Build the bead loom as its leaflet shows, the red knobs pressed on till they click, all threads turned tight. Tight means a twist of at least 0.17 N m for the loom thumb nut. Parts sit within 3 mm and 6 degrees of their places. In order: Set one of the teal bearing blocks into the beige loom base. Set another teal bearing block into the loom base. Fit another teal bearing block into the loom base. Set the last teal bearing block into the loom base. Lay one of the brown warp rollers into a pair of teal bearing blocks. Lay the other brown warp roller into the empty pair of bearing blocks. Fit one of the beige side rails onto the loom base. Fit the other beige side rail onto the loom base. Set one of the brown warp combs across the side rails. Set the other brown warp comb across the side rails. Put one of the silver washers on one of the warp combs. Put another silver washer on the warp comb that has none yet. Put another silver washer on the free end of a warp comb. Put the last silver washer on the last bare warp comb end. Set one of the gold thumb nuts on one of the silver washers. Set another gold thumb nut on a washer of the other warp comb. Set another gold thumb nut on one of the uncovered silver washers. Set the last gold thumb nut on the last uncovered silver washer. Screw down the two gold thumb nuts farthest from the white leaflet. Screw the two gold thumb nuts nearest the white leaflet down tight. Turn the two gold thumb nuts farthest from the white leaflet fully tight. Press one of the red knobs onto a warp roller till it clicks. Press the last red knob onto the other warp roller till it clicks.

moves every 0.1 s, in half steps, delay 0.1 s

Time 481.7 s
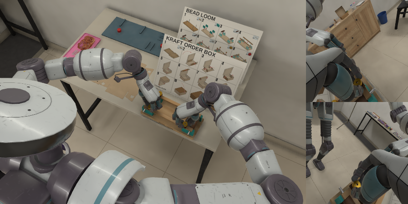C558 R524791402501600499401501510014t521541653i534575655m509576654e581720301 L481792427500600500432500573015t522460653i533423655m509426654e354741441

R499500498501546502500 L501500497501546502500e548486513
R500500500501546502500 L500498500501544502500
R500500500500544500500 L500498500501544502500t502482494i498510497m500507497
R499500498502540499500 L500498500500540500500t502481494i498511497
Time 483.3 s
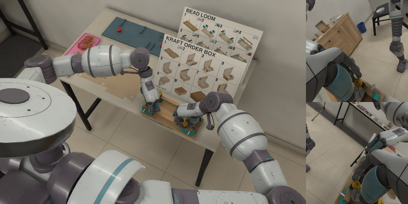C558 R524791402500600501406500535025t521536653i534580655m509581654e582717291 L482792426499600501453499588025t523465653i534418655m509421654e363739443

R501500502499430498500 L497502499500430500500
R499498503499416498500e487512586 L497500499499416498500
R497498504499418498500 L497500499499420498500
R499498503497446499500i499500500 L498498501499448498500t499500500
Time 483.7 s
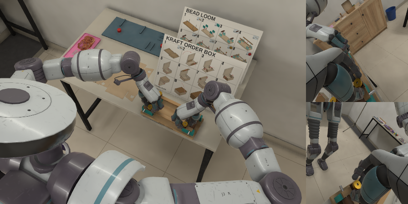C558 R524791402500600501401500487026t521535653i534581655m509582654e580720303 L481792426498600500417499555027t522466653i534418655m509418654e352740441

hold
L502500499501496497500
R500500500500500500500 L504500498
hold
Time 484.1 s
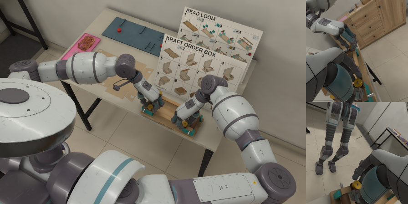C558 R524791402500600500404500471027t521535653i533582655m509582654e579721310 L481792426499600500409500541027t521466653i534418655m509418654e347741439

R498500501
hold
hold
Rt501502500i500496500m500497500 Lt500497500i500504500m500503500
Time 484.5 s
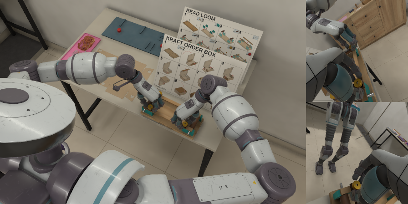C558 R523791402500600500404500471027t521535653i533582655m509582654e579721310 L481792426500600500409500541027t521466653i534418655m509418654e347741439

Rt501504500i500494500m500495500 Lt500496500i500505500m500504500
Ri500494499 Lt500496500i500505500m500504500
Rt500503500i500499499m500500501 Lt500496500i500505500m500504500
Rt500500501m500501500 Lt500501500i500505500m500504500
